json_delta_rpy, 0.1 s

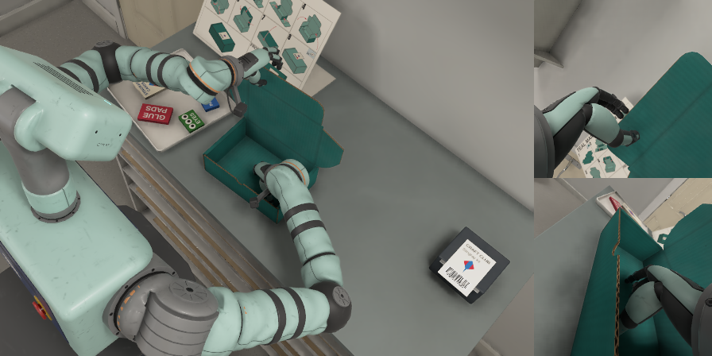R 465 -11 11, 0 0 -100, 37 93 0, 61, tips 13 -10 103, 13 89 104, 5 37 62. L 561 80 279, 54 1 -84, -84 -1 -54, 33, tips 13 -16 104, 18 -62 105, 4 -62 105. Base. Camera -15 -462 1110, 39 36 -85, 72 -69 4

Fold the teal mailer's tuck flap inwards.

{"right": {"grip": 0.57}, "left": {"position": {"x": 1.6, "y": -0.1, "z": -11.8}, "rotation": {"roll": 0.0, "pitch": 0.7, "yaw": 0.0}, "grip": 0.42}}
